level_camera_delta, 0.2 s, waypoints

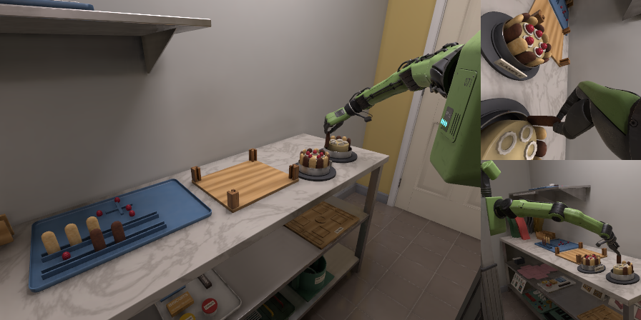R 436 365 1196, -7 81 58, -99 1 -13, 0, tips 16 37 124, 17 57 125, 6 45 63, -10 43 56. Base. Camera 1323, -1 39 92, 100 3 0

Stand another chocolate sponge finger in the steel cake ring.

R504500500500500501500t501509497i501492497m500500500r500499500
